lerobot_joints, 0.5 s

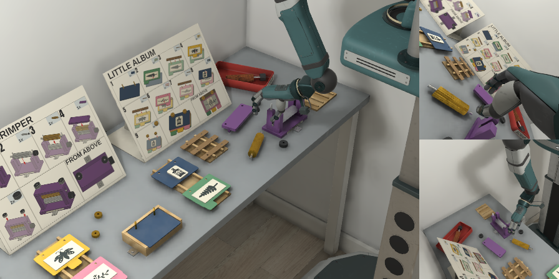R joints -17 87 122 -83 -4, 417 123 107, 31 5 -95, 89 34 31, 40, tips 15 19 125, 24 74 126, 7 74 125. Torso joints 936. Base. Camera -638 1428 1280, 56 -56 -61, -72 -70 -1
{"j1.pos": -17.2, "j2.pos": 86.7, "j3.pos": 121.5, "j4.pos": -83.2, "j5.pos": -4.3, "grip.pos": 41, "thumb_x.pos": 15.4, "thumb_y.pos": 19.4, "thumb_z.pos": 124.5, "index_x.pos": 23.9, "index_y.pos": 73.9, "index_z.pos": 125.8, "middle_x.pos": 6.9, "middle_y.pos": 74.1, "middle_z.pos": 125.5, "t1.pos": 935.5, "forward.pos": 0.0, "left.pos": 0.0, "turn_left.pos": 0.0}

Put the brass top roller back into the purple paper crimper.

{"j1.pos": -23.6, "j2.pos": 88.9, "j3.pos": 114.7, "j4.pos": -71.7, "j5.pos": -3.0, "grip.pos": 42, "thumb_x.pos": 15.4, "thumb_y.pos": 19.0, "thumb_z.pos": 124.5, "index_x.pos": 23.9, "index_y.pos": 73.7, "index_z.pos": 125.8, "middle_x.pos": 6.9, "middle_y.pos": 74.0, "middle_z.pos": 125.5, "t1.pos": 935.6, "forward.pos": -0.1, "left.pos": 0.0, "turn_left.pos": 0.0}
